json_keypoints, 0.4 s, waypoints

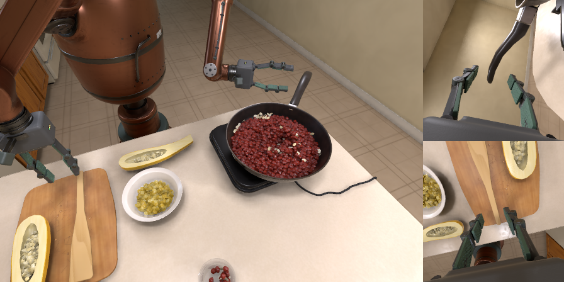R 248 -554 1044, 0 0 -100, -70 -71 0, 52. L 717 71 1070, 98 20 1, 0 2 -100, 76. Camera 760 -699 1548, -27 60 -75, 92 40 -1
{"right": {"points": [248.2, -554.4, 1163.6, 273.1, -528.9, 1043.5, 222.4, -580.1, 1043.7]}, "left": {"points": [599.2, 47.2, 1069.3, 716.9, 71.8, 1021.8, 716.7, 70.3, 1118.0]}}

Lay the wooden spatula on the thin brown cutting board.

{"right": {"points": [248.7, -555.6, 1172.7, 273.2, -529.8, 1052.5, 222.5, -580.9, 1052.8]}, "left": {"points": [599.2, 47.0, 1069.2, 716.8, 71.6, 1021.7, 716.7, 70.1, 1117.9]}}
